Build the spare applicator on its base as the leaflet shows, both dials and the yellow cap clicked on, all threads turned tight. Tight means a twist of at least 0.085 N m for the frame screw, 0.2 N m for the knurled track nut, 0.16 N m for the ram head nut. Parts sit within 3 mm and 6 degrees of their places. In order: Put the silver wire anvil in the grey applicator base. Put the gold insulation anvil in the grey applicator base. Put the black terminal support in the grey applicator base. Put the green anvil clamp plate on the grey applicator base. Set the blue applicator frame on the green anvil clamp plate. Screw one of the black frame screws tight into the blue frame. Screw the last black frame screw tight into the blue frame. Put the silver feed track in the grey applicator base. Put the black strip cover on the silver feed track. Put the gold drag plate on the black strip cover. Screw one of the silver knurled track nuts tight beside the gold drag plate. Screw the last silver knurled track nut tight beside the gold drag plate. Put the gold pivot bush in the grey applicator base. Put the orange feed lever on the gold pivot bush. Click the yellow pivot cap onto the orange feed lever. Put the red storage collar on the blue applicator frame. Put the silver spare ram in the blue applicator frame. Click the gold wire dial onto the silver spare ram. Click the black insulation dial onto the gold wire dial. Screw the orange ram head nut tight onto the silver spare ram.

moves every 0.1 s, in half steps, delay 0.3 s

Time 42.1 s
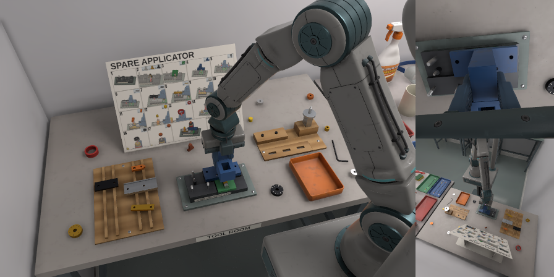C546 R504701410499600500597501523030e545573373

R501500497500500500507
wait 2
R502490499
R502470499
R501450502
R505442504500496500500
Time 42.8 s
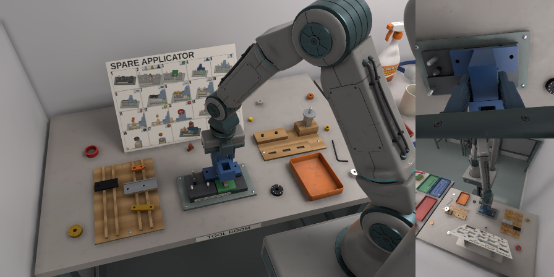C546 R504701410499600500597500523037e545573373

R517444518500490500497
R538448538500480500500
R558472557500476500500
R568506567500476500500
R570534571499478498500
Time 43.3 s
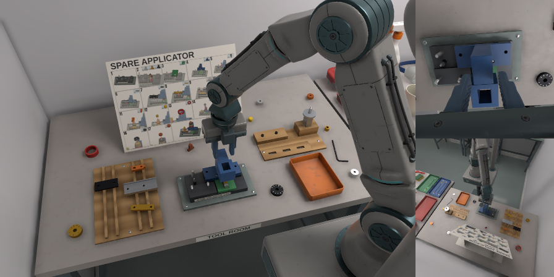C546 R506688413499600500596501528034e554567369

R571544572499480498500
R571544572500480500496
R572544570500480500500
R572544570502480499500
R570544571502480499500
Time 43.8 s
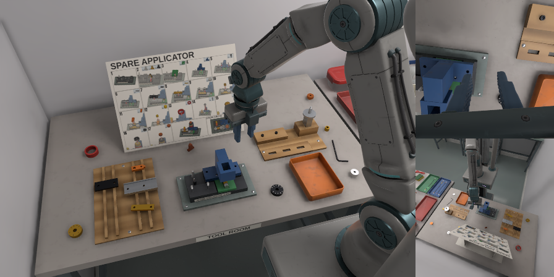C546 R523692430500600500588500547032e560571381

R570544571501480502497
R570544571501478502500
R565542562500480500500
R551536549502486499500
R532526532502492499500
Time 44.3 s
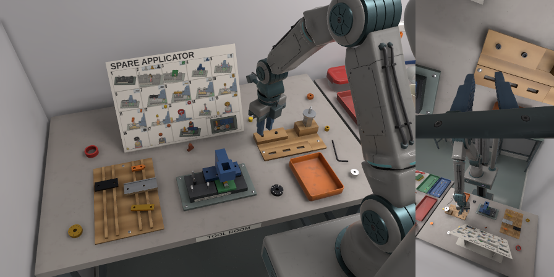C546 R542704449499600500578501563027e568580397

R515512514
hold
hold
hold
hold
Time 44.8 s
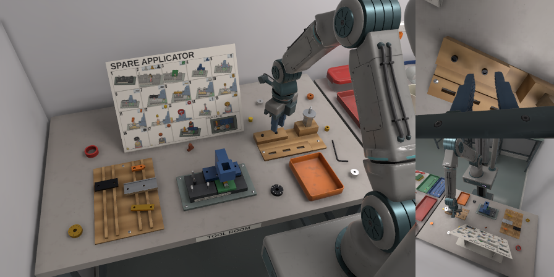C546 R551711458500600500572500570027e572586403

R498500501
hold
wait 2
R500518500
R500536500498500501500
R500536500
